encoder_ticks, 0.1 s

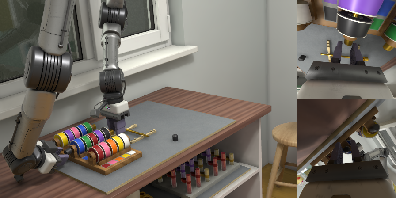R joints -10 22 -124 46 -117 -64 -10, -169 -123 47, 25 88 -40, -74 44 50, 25. L joints -25 22 -67 91 -17 -63 -46, -41 78 56, 0 0 -100, -86 52 0, 25. Torso joints 697. Camera 453 -1286 628, -25 92 -31, 97 23 -10
1931,2293,634,2574,712,1321,1936,25,1762,2294,1290,3083,1856,1334,1529,25,697

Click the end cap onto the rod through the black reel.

1938,2313,634,2610,723,1362,1914,25,1762,2298,1291,3086,1858,1335,1528,25,697
